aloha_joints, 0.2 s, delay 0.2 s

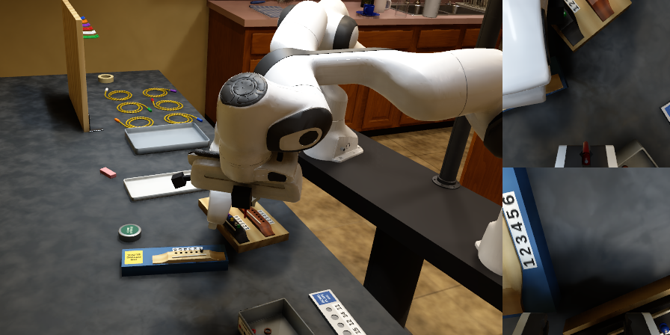R joints 34 49 -5 75 -6 49 68, 732 14 78, 17 -5 -98, -55 -83 -5, 50. L joints -10 53 37 56 -6 89 -115, 753 160 204, -30 -30 -90, -72 69 1, 5. Camera 1243 837 693, -53 -72 -45, -83 55 8
[-0.167, 0.923, 0.651, 0.985, -0.112, 1.560, -1.999, 0.06, 0.588, 0.857, -0.080, 1.308, -0.096, 0.862, 1.190, 0.63]

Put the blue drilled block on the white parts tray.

[-0.040, 1.109, 0.609, 0.537, -0.178, 1.848, -2.128, 0.00, 0.707, 1.060, -0.200, 1.014, -0.288, 0.850, 1.207, 1.00]
